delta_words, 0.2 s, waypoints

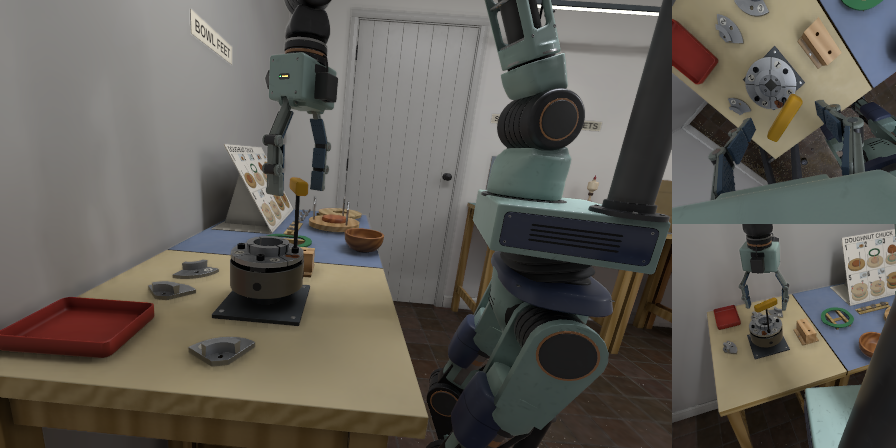R -57 53 498, -1 100 0, 49 0 87, 104. Base. Camera 268, 2 22 97, 100 -8 0

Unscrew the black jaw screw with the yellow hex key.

R right 0 cw 29
